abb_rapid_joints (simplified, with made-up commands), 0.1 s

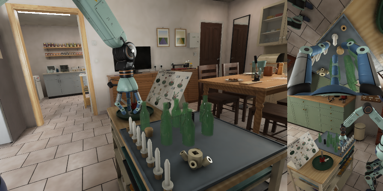R joints -11 28 102 -3 41 14, 469 98 138, 0 0 -100, 100 -1 0, 38, tips 0 -27 147, 24 13 147, -23 13 146. Torso joints 232. Base. Camera 166 -415 344, 59 78 -23, 79 -61 -6
MoveAbsJ [-11.2,28.4,101.5,-2.5,40.7,13.6], v10, fine, tool0;
g_MoveTo 38.0;
Set_thumb [0.0,-27.2,147.0];
Set_index [23.6,13.2,146.9];
Set_middle [-23.1,13.3,146.1];
Set_torso [231.5];
Set_base [0.0,0.0,0.0];

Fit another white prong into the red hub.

MoveAbsJ [-11.2,28.9,101.6,-2.9,40.2,14.0], v60, fine, tool0;
g_MoveTo 38.1;
Set_middle [-23.1,13.3,146.0];
